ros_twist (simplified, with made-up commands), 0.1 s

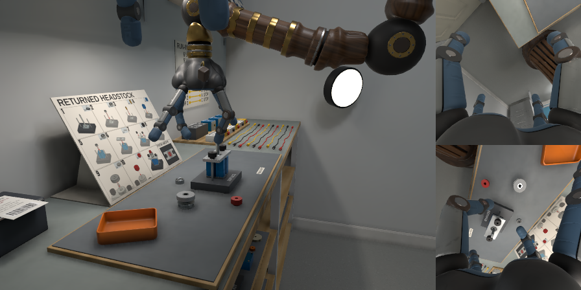R 561 -285 178, 0 1 -100, 87 -49 0, 77, tips 0 -55 179, 146 0 157, 0 42 179, -144 0 160. L 559 205 368, 0 0 -100, 0 -100 0, 195, tips 0 110 179, 110 0 179, 0 -110 179, -110 0 179. Base. Camera 412 435 322, 14 -96 -23, -99 -15 0

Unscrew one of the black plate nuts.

right_twist: {linear: {x: -0.024, y: -0.077, z: -0.006}, angular: {x: -0.08, y: -0.01, z: -0.91}}
right_gripper: {position: 0.056}
right_thumb: {thumb_x: 0.000, thumb_y: 0.039, thumb_z: 0.000}
right_index: {index_x: 0.000, index_y: 0.000, index_z: 0.000}
right_middle: {middle_x: 0.000, middle_y: -0.034, middle_z: 0.001}
right_ring: {ring_x: 0.000, ring_y: 0.000, ring_z: 0.000}
left_twist: {linear: {x: 0.000, y: 0.000, z: 0.000}, angular: {x: 0.00, y: 0.00, z: 0.00}}
left_gripper: {position: 0.195}
left_thumb: {thumb_x: 0.000, thumb_y: 0.000, thumb_z: 0.000}
left_index: {index_x: 0.000, index_y: 0.000, index_z: 0.000}
left_middle: {middle_x: 0.000, middle_y: 0.000, middle_z: 0.000}
left_ring: {ring_x: 0.000, ring_y: 0.000, ring_z: 0.000}
cmd_vel: {linear: {x: 0.000, y: 0.000}, angular: {z: 0.00}}
